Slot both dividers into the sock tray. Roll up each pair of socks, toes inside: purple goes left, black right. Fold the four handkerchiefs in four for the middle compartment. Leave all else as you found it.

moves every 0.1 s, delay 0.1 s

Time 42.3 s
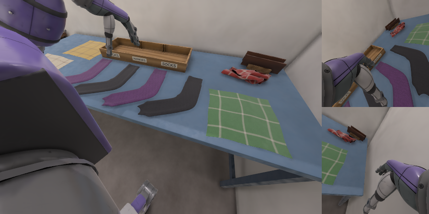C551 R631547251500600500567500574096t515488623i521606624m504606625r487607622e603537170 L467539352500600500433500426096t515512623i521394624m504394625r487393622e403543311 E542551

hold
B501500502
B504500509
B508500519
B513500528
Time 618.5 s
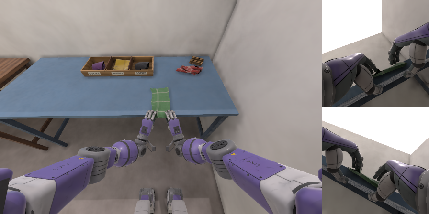C554 R510651343469534589492406533045t515517624i521577625m504578625r487579621e552594268 L489651343532534589492594467045t515482624i521423625m504422625r488421622e444596265 E500554

R501502501t500503500i500496500m500496500r500496500 L499502501500499500500t500501500i500501500m500501500
Rt500505500i500496500m500498500 L500502500t500494500i500504500m500502500
R500501500t500498500i500500501m500499500 Lt500501501i500501501m500502501
Rt500498500m500499500 Lt500496500i500502500m500501500r500504500
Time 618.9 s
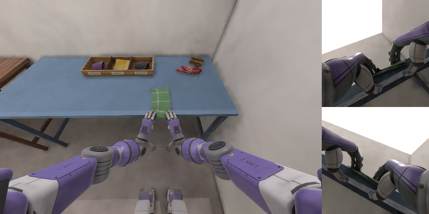C554 R510652343470534589492406534036t515522624i521573625m504574625r487574621e551595268 L489651343532533589492594467038t515478624i521426625m504424625r488425622e446596265 E500554

Lt501489498i500507499m500504499r500506500
Rt500500501i500499499m500498500r500499500 Lt500501500i500501500m500503500r500501500
Rt500504500i500496499m500499500r500494500
R500500500501500500500t500501500i500499500m499500500r500498500 Lt499506501
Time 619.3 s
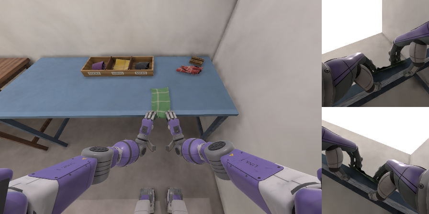C554 R510652343470535589492406534036t515521625i521572625m504573625r487572622e551595268 L489652343532534589492594467034t515477624i521428625m504428625r488428622e446596265 E500554

Rm500499500r500501500 Lt500502500
Rr500502500
hold
hold
R501499500497500500500t500502500i500498500m500498500r500498500 L499499500497500500500r500502500
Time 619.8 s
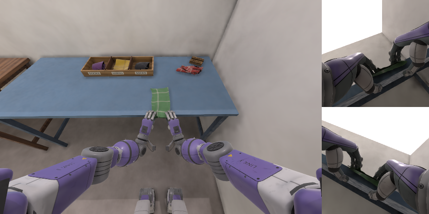C554 R510652343470534589492406533036t515521624i521572626m504573625r487573622e549595267 L489652343531534589492594467036t515479624i521428625m504428625r488427622e446596265 E500554

R501496500494500500500t500505500i500497500m500499500r500494500 L499498499495500500500t500495499i500503499m500502499r500506500
R500495500494500500500t500502500m500498500r500498500 L499496500494500501500t500498500i500502500m500503500r500503500
R500495500494500500500t500502500r500496500 L500496500494501501500i500501500m500501500r500504499
R500495500494500500500t501508498i500495499m500497499r500496500 L500495499495501500500t500494499i500504500m500502500
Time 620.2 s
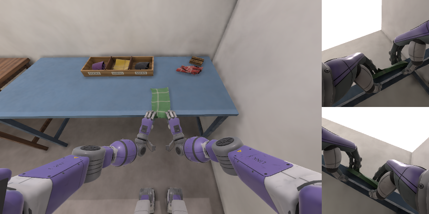C554 R510651343470540586492409540031t515525624i521570626m504571625r487569622e560591272 L488651343531541586491591460031t515476624i521430625m504430625r488431622e436594266 E500554

R500494500495500500500t500504500i500495500m500495500 L500495499495500500500t500497500i500504500m500504500r500503500
R500495500497500500500t500503500 L500495499496500500500t500497500i500504500m500505500
R500496500t499496501i500496500m500496500r500497500 L500496499t500499501i500504500m500505500r500503500
R500497499t500499500i500499500 L500497499t500498501i500504500m500504500r500503500
